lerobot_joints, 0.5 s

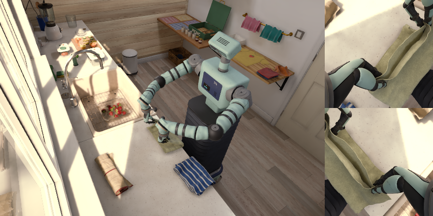R joints 60 25 -43 72 113 -130 90, 468 -89 976, -72 2 -69, 69 11 -72, 0, tips 13 34 106, 19 44 106, 6 43 107. L joints 74 37 -72 74 123 -102 76, 466 100 976, -72 -1 -69, -69 13 72, 0, tips 13 -31 105, 18 -41 105, 6 -41 106. Torso joints 336. Base. Camera 998 826 2063, -40 -62 -67, -86 50 6
{"right_j1.pos": 59.8, "right_j2.pos": 25.3, "right_j3.pos": -42.8, "right_j4.pos": 72.3, "right_j5.pos": 113.1, "right_j6.pos": -130.1, "right_j7.pos": 89.7, "right_grip.pos": 0, "right_thumb_x.pos": 13.1, "right_thumb_y.pos": 34.3, "right_thumb_z.pos": 105.9, "right_index_x.pos": 19.0, "right_index_y.pos": 43.9, "right_index_z.pos": 106.1, "right_middle_x.pos": 5.7, "right_middle_y.pos": 42.8, "right_middle_z.pos": 106.8, "left_j1.pos": 74.2, "left_j2.pos": 36.8, "left_j3.pos": -72.2, "left_j4.pos": 74.0, "left_j5.pos": 123.1, "left_j6.pos": -102.0, "left_j7.pos": 76.2, "left_grip.pos": 0, "left_thumb_x.pos": 12.5, "left_thumb_y.pos": -31.0, "left_thumb_z.pos": 105.1, "left_index_x.pos": 17.8, "left_index_y.pos": -41.1, "left_index_z.pos": 105.0, "left_middle_x.pos": 6.1, "left_middle_y.pos": -40.8, "left_middle_z.pos": 105.6, "t1.pos": 336.0, "forward.pos": 0.0, "left.pos": 0.0, "turn_left.pos": 0.0}

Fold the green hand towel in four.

{"right_j1.pos": 64.1, "right_j2.pos": 18.5, "right_j3.pos": -42.1, "right_j4.pos": 52.7, "right_j5.pos": 110.9, "right_j6.pos": -129.5, "right_j7.pos": 79.6, "right_grip.pos": 0, "right_thumb_x.pos": 15.4, "right_thumb_y.pos": 61.1, "right_thumb_z.pos": 95.0, "right_index_x.pos": 16.2, "right_index_y.pos": 25.8, "right_index_z.pos": 98.0, "right_middle_x.pos": 4.4, "right_middle_y.pos": 33.4, "right_middle_z.pos": 101.8, "left_j1.pos": 74.7, "left_j2.pos": 29.0, "left_j3.pos": -72.8, "left_j4.pos": 56.6, "left_j5.pos": 127.6, "left_j6.pos": -107.0, "left_j7.pos": 69.0, "left_grip.pos": 0, "left_thumb_x.pos": 15.6, "left_thumb_y.pos": -54.7, "left_thumb_z.pos": 94.5, "left_index_x.pos": 15.9, "left_index_y.pos": -26.2, "left_index_z.pos": 97.5, "left_middle_x.pos": 4.4, "left_middle_y.pos": -32.9, "left_middle_z.pos": 101.1, "t1.pos": 336.0, "forward.pos": 0.0, "left.pos": 0.0, "turn_left.pos": 0.0}
